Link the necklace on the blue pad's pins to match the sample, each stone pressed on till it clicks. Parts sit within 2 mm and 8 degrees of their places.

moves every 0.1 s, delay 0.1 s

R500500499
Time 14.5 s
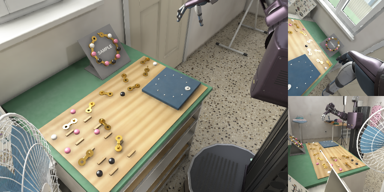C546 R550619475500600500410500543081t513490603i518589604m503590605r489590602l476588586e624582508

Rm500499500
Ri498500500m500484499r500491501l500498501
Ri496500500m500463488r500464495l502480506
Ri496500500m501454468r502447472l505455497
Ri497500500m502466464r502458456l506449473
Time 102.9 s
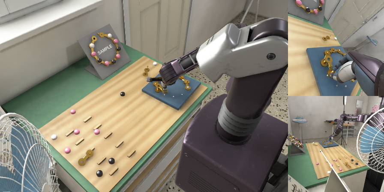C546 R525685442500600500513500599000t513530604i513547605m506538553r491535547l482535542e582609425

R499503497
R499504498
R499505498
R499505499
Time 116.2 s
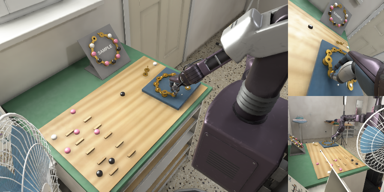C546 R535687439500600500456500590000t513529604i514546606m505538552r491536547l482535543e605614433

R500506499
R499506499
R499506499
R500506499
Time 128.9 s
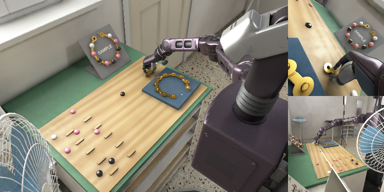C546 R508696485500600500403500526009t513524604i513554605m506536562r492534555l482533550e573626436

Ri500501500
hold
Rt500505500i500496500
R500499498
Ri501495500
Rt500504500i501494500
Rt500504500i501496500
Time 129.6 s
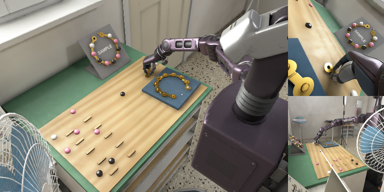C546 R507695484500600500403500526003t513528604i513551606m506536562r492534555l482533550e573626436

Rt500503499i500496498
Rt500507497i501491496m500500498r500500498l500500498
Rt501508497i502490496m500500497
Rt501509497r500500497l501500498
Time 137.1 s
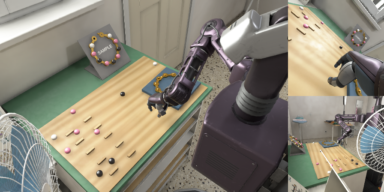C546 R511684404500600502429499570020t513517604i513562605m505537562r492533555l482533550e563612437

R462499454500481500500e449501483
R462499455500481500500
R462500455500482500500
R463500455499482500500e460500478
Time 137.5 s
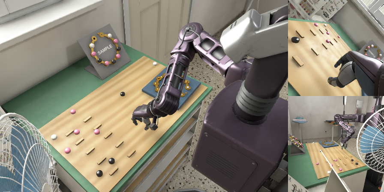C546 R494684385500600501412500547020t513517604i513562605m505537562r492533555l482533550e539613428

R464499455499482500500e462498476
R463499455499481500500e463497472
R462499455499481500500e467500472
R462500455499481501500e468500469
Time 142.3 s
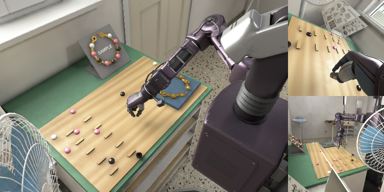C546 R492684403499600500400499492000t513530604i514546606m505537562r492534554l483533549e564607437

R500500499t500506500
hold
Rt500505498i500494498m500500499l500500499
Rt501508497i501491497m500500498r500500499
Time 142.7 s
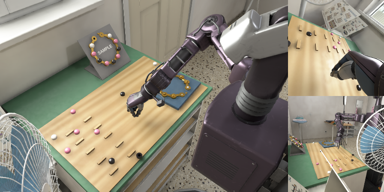C546 R492684403499600500400499492000t513534605i514544606m505536563r492534555l482533550e565607437

R500499497501499501500t500503498i500496498m500500499
R500499494502497503500t500492500i499510501
R501500489504495505500t500485500i499514500m500500501r500500501l500500501
R503500484507492506500t500485500i498520501
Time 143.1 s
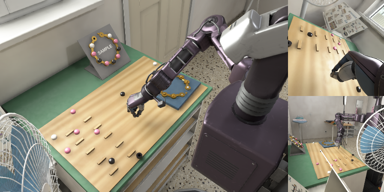C546 R492684402497600502401497490000t512530604i514545606m505536561r492534555l482533549e565608437

R504500479509490508500i499515499
R504500476511488510500i499508499
R504501475512488510500i500502499
R504500475512488510500
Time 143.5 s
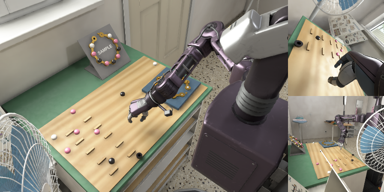C546 R493684393483597515405487473020t512517604i512562605m505537562r492534556l482533550e566616437

R504501474513488509500
R504501474513488509500
R504501475514488508500e486514495
R504501475514488508500e483514493
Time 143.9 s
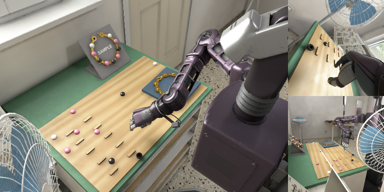C546 R494684384468591527412482455020t512517604i513562605m505537562r492534556l482533550e562622436

R504501474515488507500
R503501475515489507500
R504501475516490507500e481521489
R504501475516490506500e485526488
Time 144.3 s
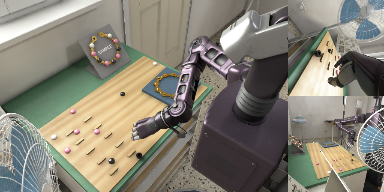C546 R496684375454580539422485439020t512517604i513562605m505537562r492534556l482533550e555629432

R504502475516490506500e487529486
R503503475517491506500e488532484
R503504477516492505500e491532482
R503506480514493504500e495530482
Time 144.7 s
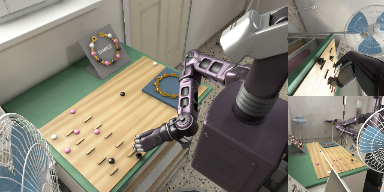C546 R497685366443566549431494428020t512517604i513562605m505537562r492534556l482533550e550641426

R502508485510495503500e500525487
R501509490507497502500e502519490
R500509495e506514493
R500508497e508511496
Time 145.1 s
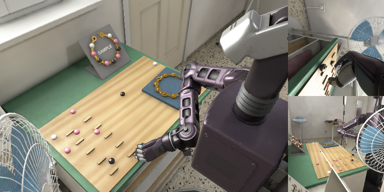C546 R497688362439559553435500424020t512517604i513562605m505537562r492534556l482533550e550649422

R500507499e509509498
Re509507499
R500502500
hold
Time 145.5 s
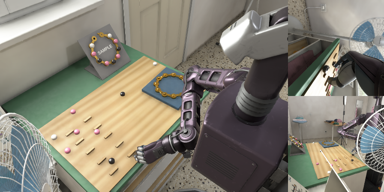C546 R497690362439559553435500424020t512517604i513562605m505537562r492534556l482533550e553651421

hold
R500506499
R500511499e510508497
R500514500501500500500e513511496
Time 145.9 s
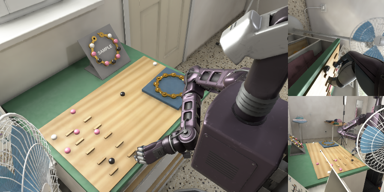C546 R497691362439559552435500424020t512517604i513562605m505537562r492534556l482533550e554652421

R500512500t500506500i500496500e513510496
R499508499e510509497
R499504499t500505500i500496500e508506498
Rt500504500i500496500
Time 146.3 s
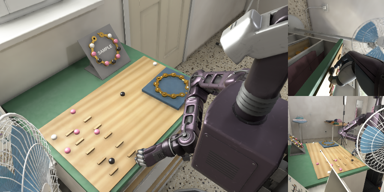C546 R497695362439559553435500424013t512522604i513558605m505537562r492534556l482533550e559657420

Rt500504500i500496500
Rt500504500i500496500
Rt500502499i500498499
R500500499t501506498i501493498m500500499r500500498l500500498
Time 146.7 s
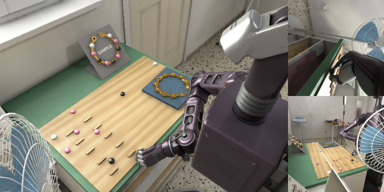C546 R497695362439559553435500424010t512524605i513556605m505537562r492534556l482533550e560657420

R500497499t501508498i501491498m500500497l501500498
R500491499t501508498i501492498r500500497l501500498e503501501
R500484500499500500500t501509498i501492498m500500497l501500498e506500502
R500479501498500499500m500500497r500500498e509500502
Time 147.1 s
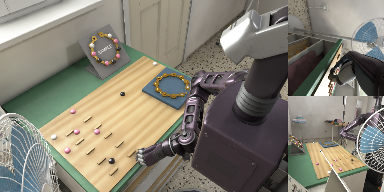C546 R497693362439559553435500424009t512524604i513555605m506537559r492534553l483533548e560657420

R499481504495501498500r500500498l500500498e512499503
R499488507492503497500m500500497r500500498l500500498e514498505
R499494510489504496500
R499497512486504495500m500500498r500500498l500500498
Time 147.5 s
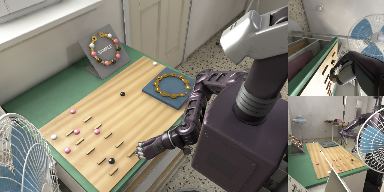C546 R497687364442565549433496426009t512525604i513555605m506537556r492534551l483533546e564656421

R498498514485504494500
R498499515485505494500m500501498r499501498l500501499
R498499515485505493500
R498499515484505493500
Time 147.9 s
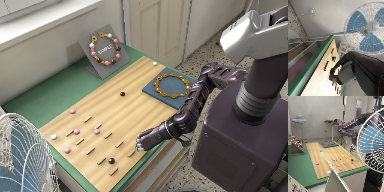C546 R497687369450578538428487432009t512525604i513555605m506537554r492534549l482533544e569651426

R498499515484504493500
R499499515484504492500r500501499l500501499
R499499515485504492500
R499499515485504492500
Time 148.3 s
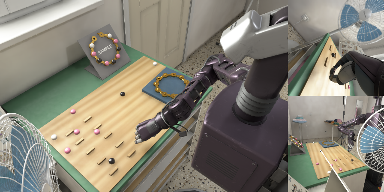C546 R497687375461589523423481439009t512525604i513555605m506538553r491535548l482534543e574644430

R498499515485504492500
R498499515485504491500
R498499515485503491500e501476508
R498500515485503491500
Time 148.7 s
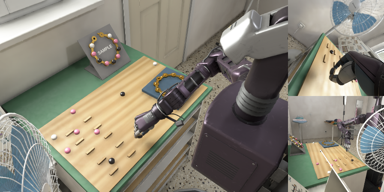C546 R497687380472596505417479448009t512525604i513555605m506538553r492535547l482535543e577637433

R499500515485503491500
R499500515485503491500
R499499515486502490500
R499500514486502490500
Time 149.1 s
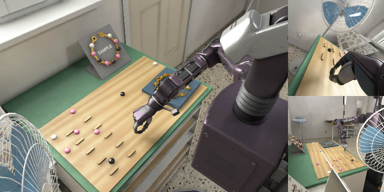C546 R497687386484598486413480455009t512525604i513555605m506538553r492535547l482535543e576627436

R498500515487502490500e486475503
R497500515487503491500e495491501
R498500514486503491500e504509499
R499500513485502490500
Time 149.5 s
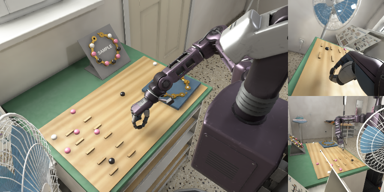C546 R496687393497594467409484462009t512525604i513555605m506538553r492535547l482535543e573619438

R500500514485501490500
R499500514485500490500
R499500514485500490500
R498501514486500490500
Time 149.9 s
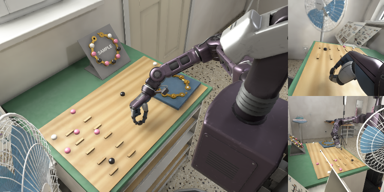C546 R496687398509585449407489466009t512525604i513555605m506538553r492535547l482535543e573627436

R498502514486500490500
R499504514486500490500
R499507514486500490500
R499513512487500491500
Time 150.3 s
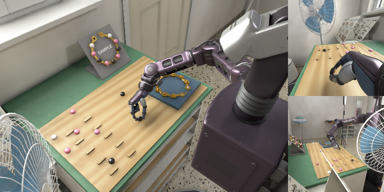C546 R496688403519574435406495467009t512525604i513555605m506538553r492535547l482535543e570630435

R499517509489499492500
R499515506493499495500
R500510503496500497500
R500505501
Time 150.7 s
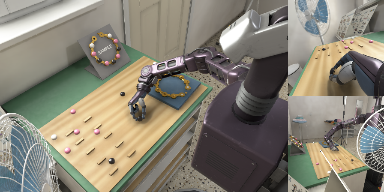C546 R496693406526562426406499467009t512525604i513555605m506538553r492535547l482535543e562638431

hold
hold
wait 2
R501501499
R501503499500499499500
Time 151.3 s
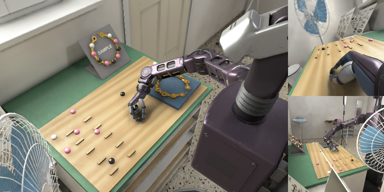C546 R496694407526562426406500467009t512525604i513555605m506538553r492535547l482535543e562638431

R500504499
R499504499
R499502502
R500499499
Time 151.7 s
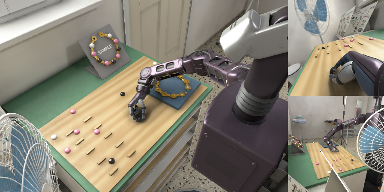C546 R496695407527561426406500466009t514524604i513555605m506538553r492535547l482535543e560639430

R501500497
R501500497
hold
hold
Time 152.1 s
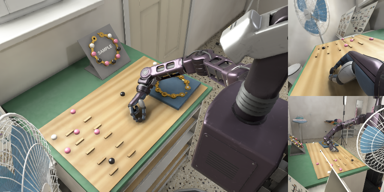C546 R496695407527561426406500466009t514524604i513555605m506538553r492535547l482535543e561639431

hold
R499501501t498509497r500501499
R499502503
R498502505
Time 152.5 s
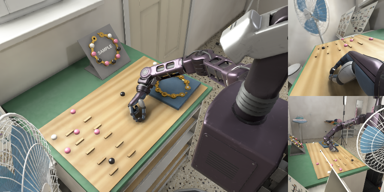C546 R496695407527561426406500466009t513525604i513555605m506538553r492536547l482535543e561639431

R498502505t500506499i501494499
Rt501502500i500498500
Rt501499500i500501500
Rt501497500i500503500
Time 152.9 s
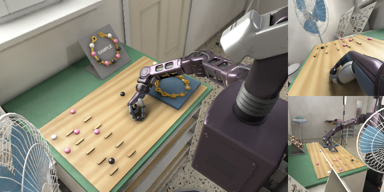C546 R495696409527562426406500466010t512524604i513555605m506538553r492536547l482535542e559639430

Rt500495500i500505500
Rt500494500i500505500m500499504r500498502l499499503
Ri500503500m500499506r500498505
Rm500499506r500499504l500498507
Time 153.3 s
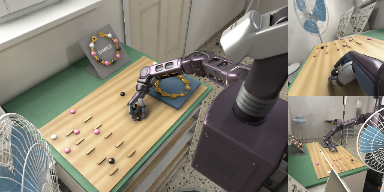C546 R496696409527562426406500466019t512518604i513561605m506537557r492534549l482534544e559639430

Rm500500505r500500502l500499507
R499501499500500500500r500500504
Rm500500502l499500505
Rr500499502l499501505
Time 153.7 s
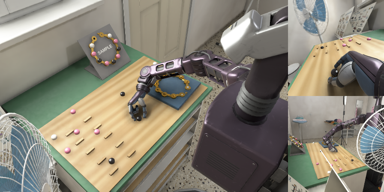C546 R496696409526562426406500467019t512517604i513561605m506536561r492534553l483532549e559639430

Rr500500502
R499501498l499502504
R499498498
R499493498l499501502
R499487498500499500500l499501500
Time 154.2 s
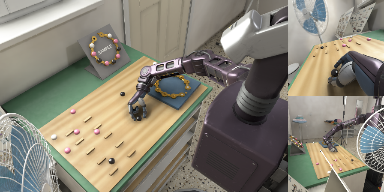C546 R495695409526562426406500467019t512517604i513561605m506536562r492534556l482533554e560639430

R500481499503500501500l500500498
R501482499507500502500l501499497
R501488498511500504500l501499497
R500494497514500505500
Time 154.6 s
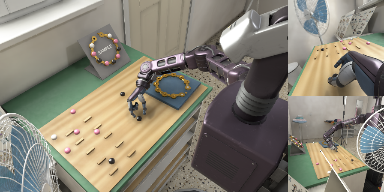C546 R495689409525567430406500466019t512517604i513561605m506536562r492534556l482533552e563635433

R500497498516500506500
R500498498516500506500e511483506
R501499498516499505500
R501499497516500505500
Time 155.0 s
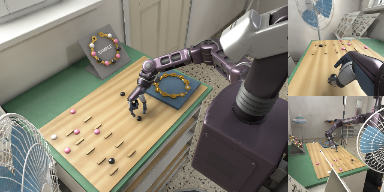C546 R495689409519583448406500466019t512517604i513561605m506536562r492534556l482532551e568627436

R500498497516500505500
R500498498516500506500
R500498497516500506500
R501499497516500505500
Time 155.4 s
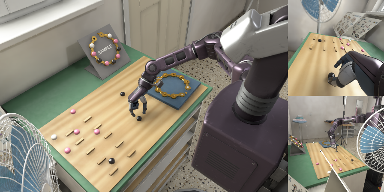C546 R495689409513593465406501466019t512517604i513561605m506536562r492534556l482532551e571623437

R501499497516500505500
R501500497516499505500
R501501497516499506500
R501502497514500505500e497487501
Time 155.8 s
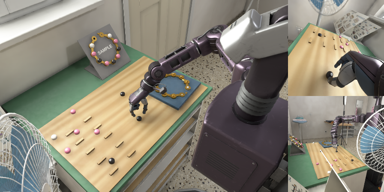C546 R495689409506599485406501466019t512517604i513561605m506536562r492534556l482532551e572617438

R500503498511500504500
R500503498507500503500
R500504498504500501500
R500503499
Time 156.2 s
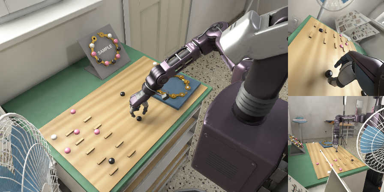C546 R495690409501600498406500466019t512517604i513561605m506536562r492534556l482532551e571615438

R500502499
hold
hold
hold
R500504499500500501500
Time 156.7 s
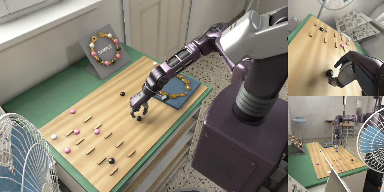C546 R495691409501600499406501466019t512517604i513561605m506536562r492534556l482532551e571615438

R501507498501500501500t500501500i500499500
R501510498501500501500t501506499i501494499r500500499l500500499
R500510498t500505500i500495500
R500508499i500496500
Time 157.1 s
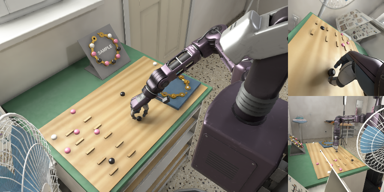C546 R496694409500600500406500466015t513520604i513558605m506536562r492534555l482532550e571617438

R500504499t500503500i500497500
Rt500503500i500496500
Rt500504500i500496500
Rt499500500i500499500
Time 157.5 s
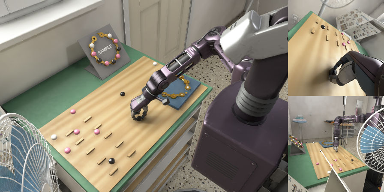C546 R495696409500600500406500466011t513523604i513556606m506536562r492534555l482532550e571619438

Rt500504499i501495498
Rt501509498i502490497m500500498r500500498l501501498
R500497499t501511497i501488497m500500497
R500491499i501490497r500500498l501500498
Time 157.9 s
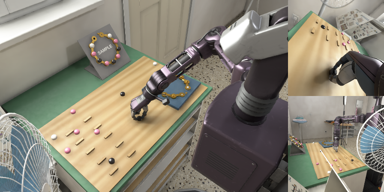C546 R496695409500600500406500466009t513524604i513554605m506536560r492534554l483533548e571618438

R501482501t501512497i501489497m500500497r500500498l500500498
R503473505r500500498l500500498
R508472513m500500497r500500498l500500498e515477502
R514480524
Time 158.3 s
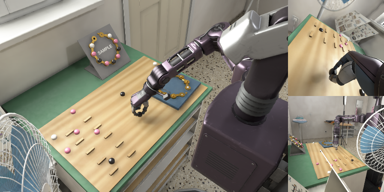C546 R496688410500600500406500466009t513524604i513554605m506536557r492534551l482533546e573615438

R520490536m500500497r500500498l500500498
R525496545
R528499550r500500498
R529500552m500501499r499501498l500501499
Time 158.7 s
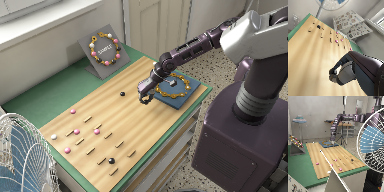C546 R505684425500600500406500467009t513524604i513554605m506536554r492534549l482533544e583610438

R527501549
R524502544
R519503534
R513504523e504503499
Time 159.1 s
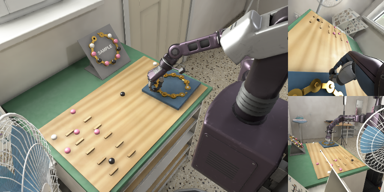C546 R515685445500600500406500466009t513524604i513554605m506537553r491535548l482534543e594614436

R507504513
R503504505
R500503501
R500502499
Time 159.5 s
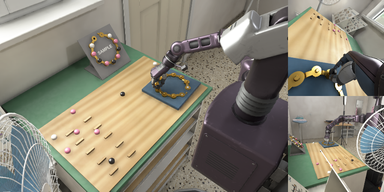C546 R518687449500600500406500466009t513524604i513554605m506537553r491535548l482534543e594615436

hold
hold
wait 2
R500501499
R501502499
